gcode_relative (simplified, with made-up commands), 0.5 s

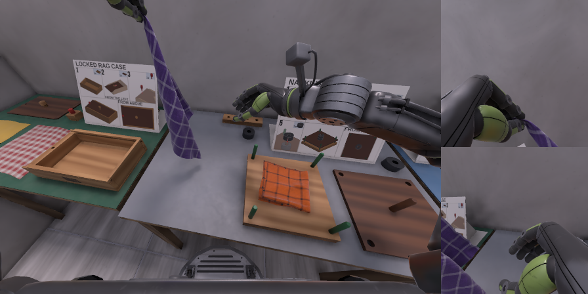R 443 -44 271, 13 75 -64, 99 -10 9, 40, tips 15 19 124, 21 74 126, 4 74 125, -13 75 122, -28 77 110. L 470 158 472, 70 -12 -70, -69 12 -71, 0, tips 14 -39 125, 21 -50 125, 4 -45 124, -12 -47 122, -27 -49 110. Base. Head 0 48. Camera 97 4 503, 67 0 -74, 0 -100 0

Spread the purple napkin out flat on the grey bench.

T1 G91 G1 X0.0 Y0.0 Z0.0 A0.0 B0.0 C0.0 S39.7
T2 G91 G1 X2.3 Y-1.0 Z-1.4
